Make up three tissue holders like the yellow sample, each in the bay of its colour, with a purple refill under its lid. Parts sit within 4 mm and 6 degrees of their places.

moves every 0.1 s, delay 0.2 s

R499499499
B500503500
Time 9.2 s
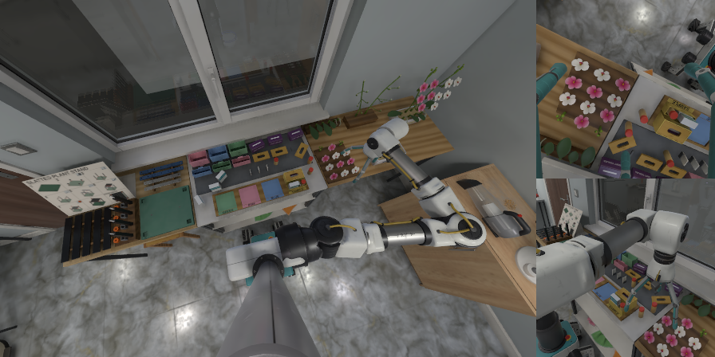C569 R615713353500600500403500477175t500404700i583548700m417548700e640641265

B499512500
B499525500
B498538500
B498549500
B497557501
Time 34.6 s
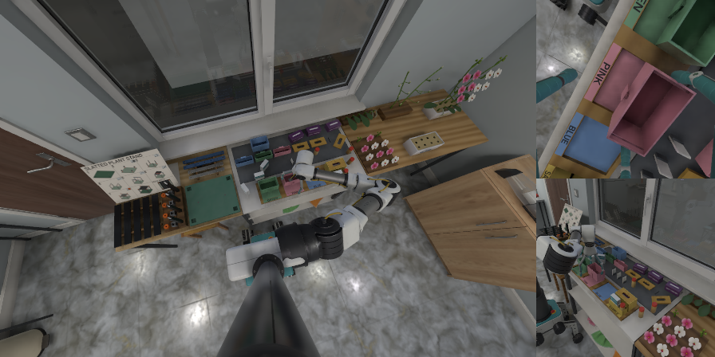C569 R541769351496600498469501595142t500419699i566539699m434538699e622684307

hold
R499500499
R499502499499500500500e500497501
R499504499e499498502
R499505500498500500500
R499506499
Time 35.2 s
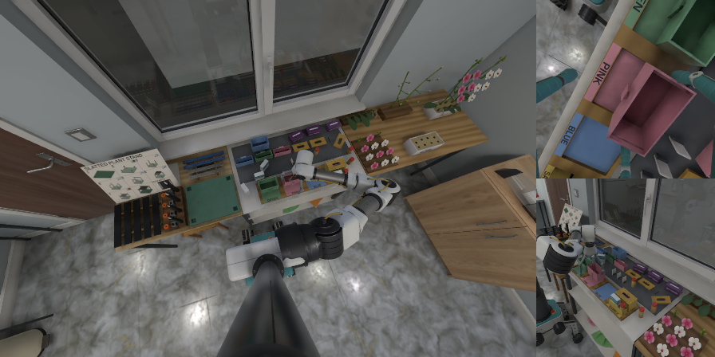C569 R541770351496600497469501595142t500419699i566539699m434538699e622684308

R500506499
R501505499
hold
R500503500500500498500
R499503500501500497500
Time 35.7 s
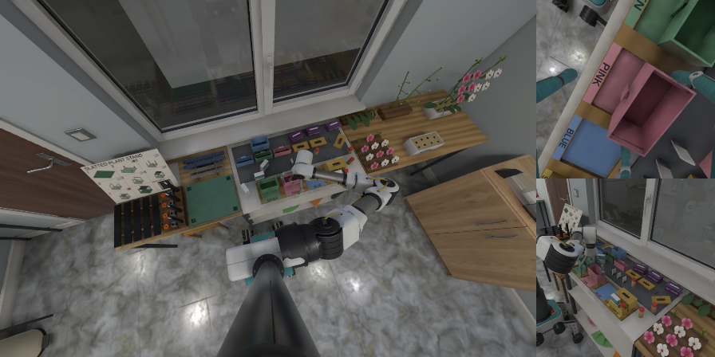C569 R541772351496600496469503595142t500419699i566539699m434538699e621685308

R497503500
R496503500501500497500
R496502499
R496502499501500497500
hold
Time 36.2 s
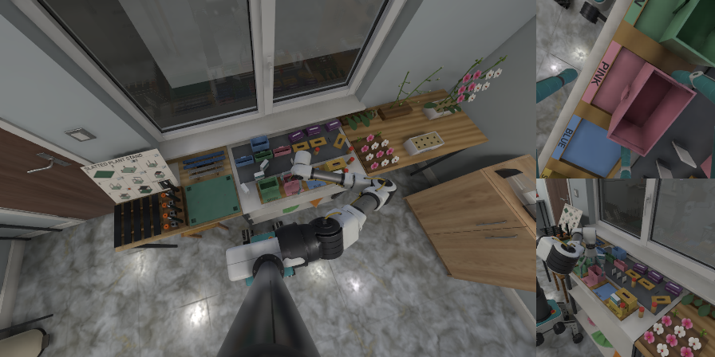C569 R540774351499600496469503595142t500419699i566539699m435538699e619687309

hold
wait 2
Ri505503500m493504500
Ri507504500
Ri507504500m492505499
Ri505502500m494503499
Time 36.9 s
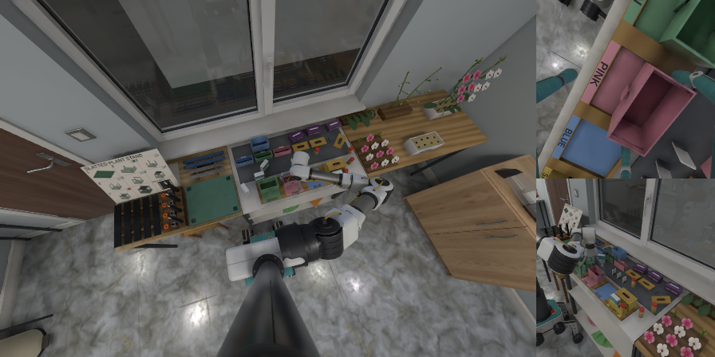C569 R540774351501600497469503595145t500419699i567540699m432539700e618688310

Ri501500500m499500500
Ri499499500m501499501
Rm503499501
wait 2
R499490499t500497500i501500500m499500500
R497482501
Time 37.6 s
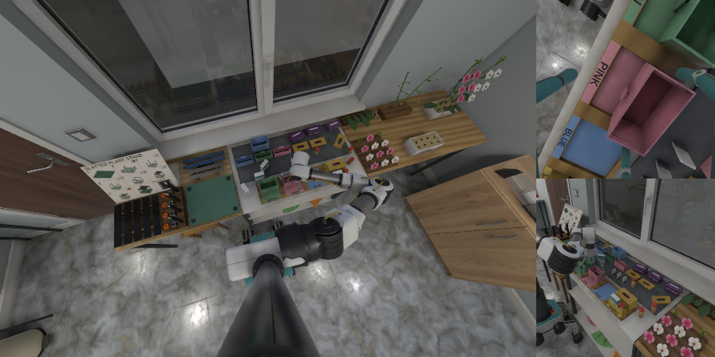C569 R540774351501600497469503595152t500419699i572542699m428542700e618688310

R489475512
R478475525
R466480539501500500500
R459487548
R455491553501501500500
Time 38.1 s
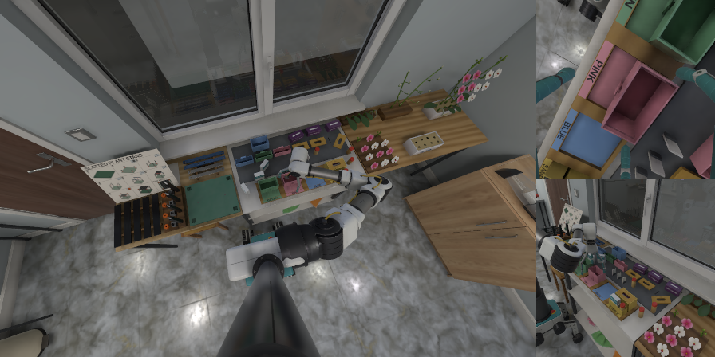C569 R535767357501600497469503595155t500416699i573542699m427542700e614689315

R453493555
R452494556e447509539
R452494556
R452494556
R452494556502500501500
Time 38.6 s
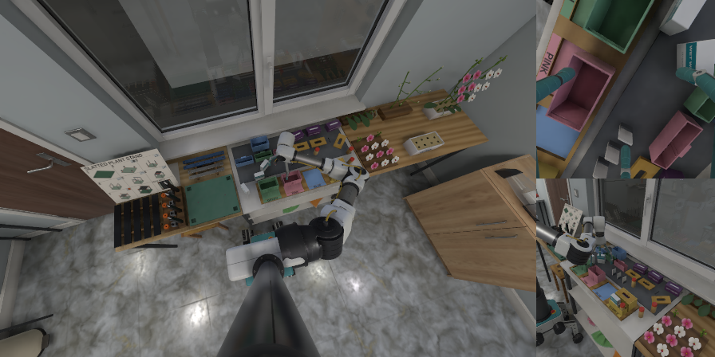C569 R516765380501600497470503595155t500416699i573542699m427542700e594695330

R452494555
R452494555
R453494555
R453494555502500500500
R456496552
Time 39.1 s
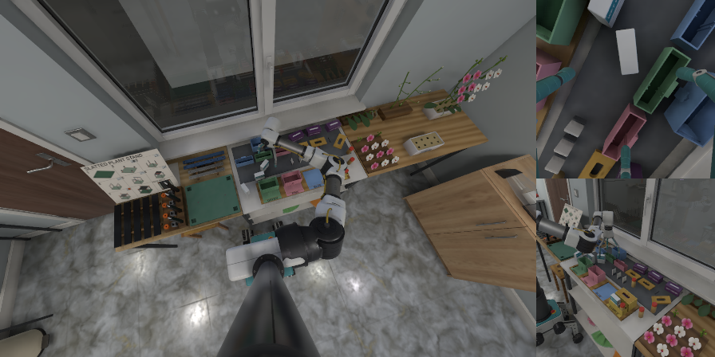C569 R499763401500600498470502595155t500416699i573542699m427542700e571694341

R460499546502501500500
R470504535
R480508523
R490508512502500500500
hold
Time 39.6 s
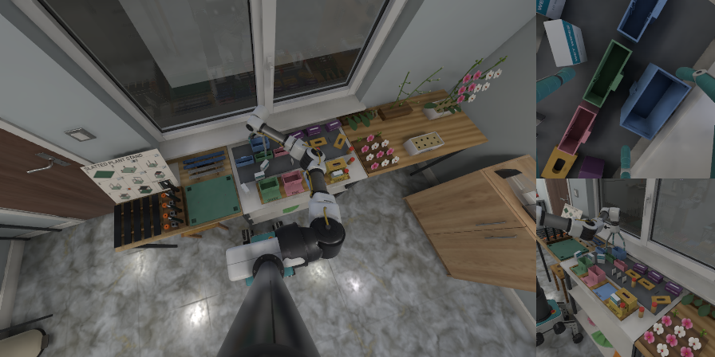C569 R487764416500600499471501596155t500416699i573542699m427542700e548689347

R498501501
hold
hold
hold
R500506498e498499501
R501514498
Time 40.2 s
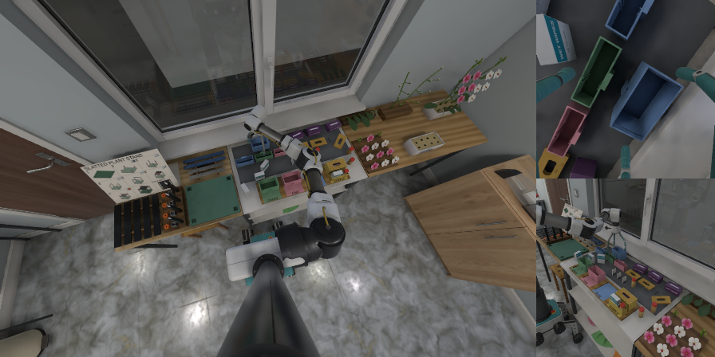C569 R486766417500600500470500596155t500416699i573542699m427542700e546690347

R501519498
R501519498
R500516498
R499513498
R499509498
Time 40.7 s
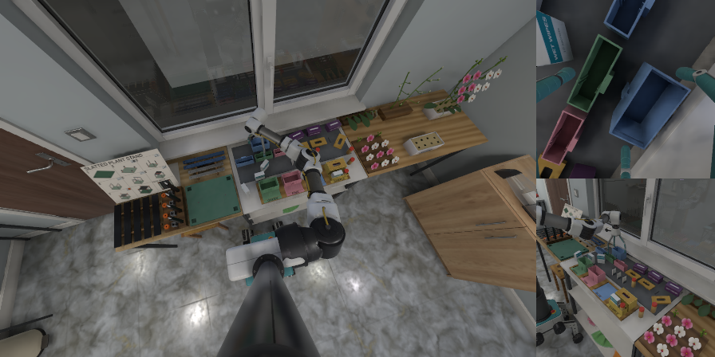C569 R486773417500600500471500596155t500416699i573542699m427542700e546691346

hold
hold
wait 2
Ri491495500m508496500
hold
Ri491495500m507496500
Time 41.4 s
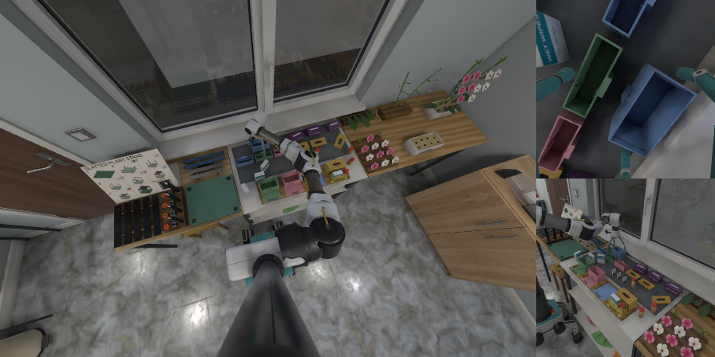C569 R486775417500600500471500596153t500416699i571541699m429541700e545692346

Ri493497500m508495500
Ri490496501m510495500
Ri486495501m513495501
Ri482495502m516496501
Ri479495502m520497501
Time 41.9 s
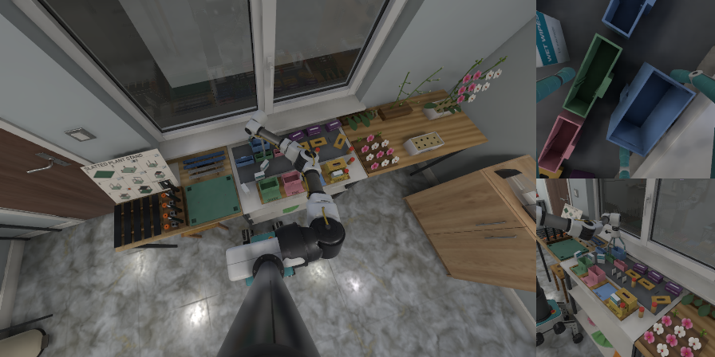C569 R486775417500600500471500596144t500416699i566536699m434536699e545692346

Ri478497502m523498502
hold
hold
R500489499
R501479498
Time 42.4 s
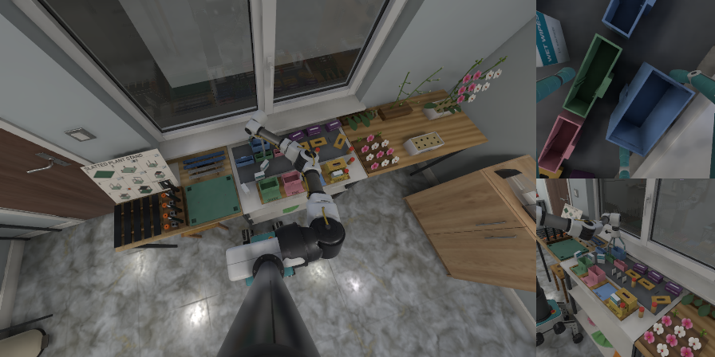C569 R486775417500600500471500596143t500416699i565535699m434536699e545692346

R506463495
R514454490
R530457480500500501500
R545467471e564497493
R557479464e574501486
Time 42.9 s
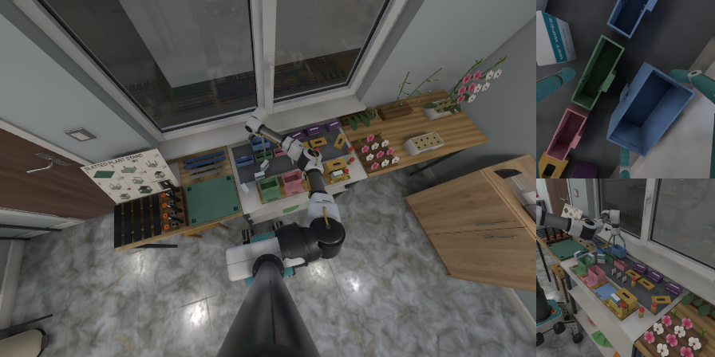C569 R490763415500600501470499596143t500416699i566536699m434537699e553690347

R563486461
R564490460499500501500
R565492459
R565492459
R565492459
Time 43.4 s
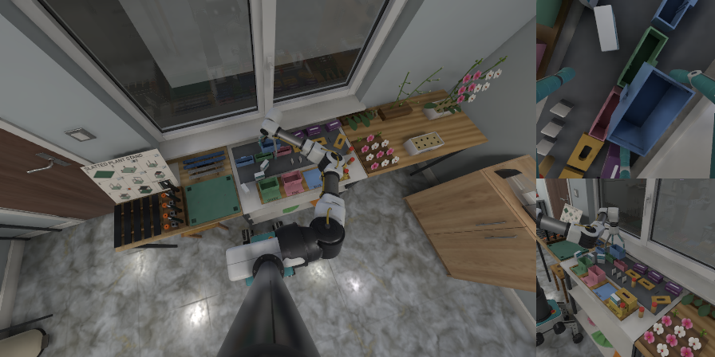C569 R509758403498600501470499596143t500416699i566536699m434537699e581690339

R564493459499500500500
R564493459
R564493459
R565493459499500500500
R565493459e558467451
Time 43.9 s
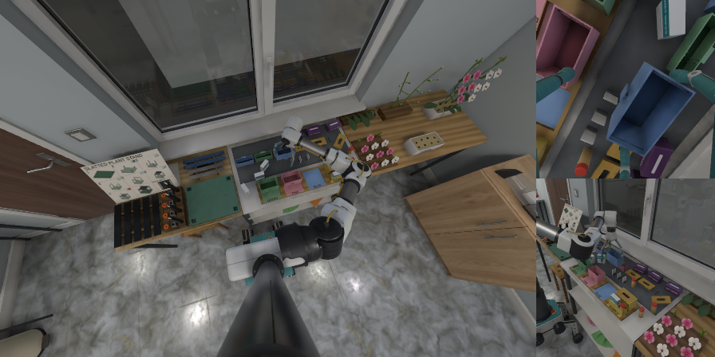C569 R534756389498600500471499596143t500416699i566536699m434537699e606687325

R565493459499500501500
R565493459
R563493460
R559496462
R552500467
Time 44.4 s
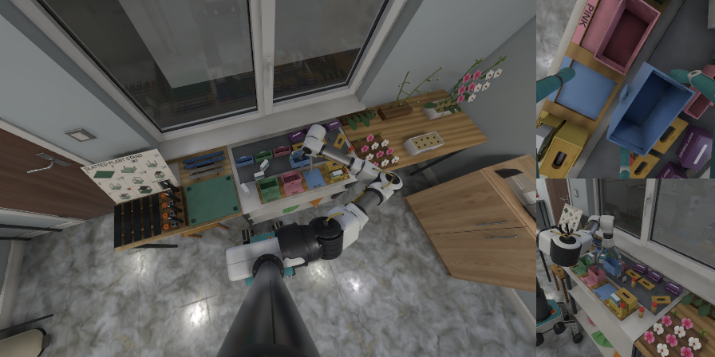C569 R558754374497600499471500596143t500416699i566536699m434537699e626673306

R540508474499499500500
R528515481
R517521488499500501500
R511526492
R507528495
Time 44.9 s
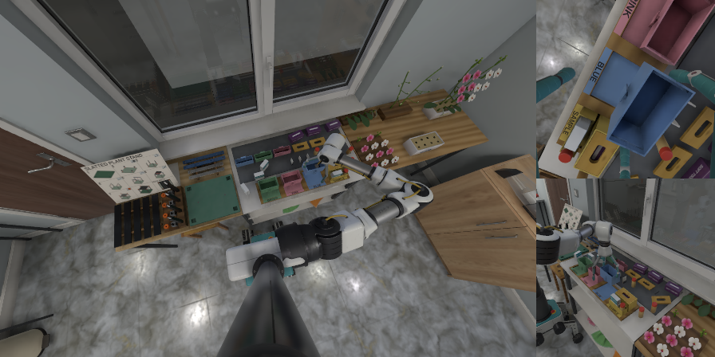C569 R576757364496600498470500595143t500416699i566536699m434537699e633663294

R503528496
R501525498
R500520498
R500513499
hold
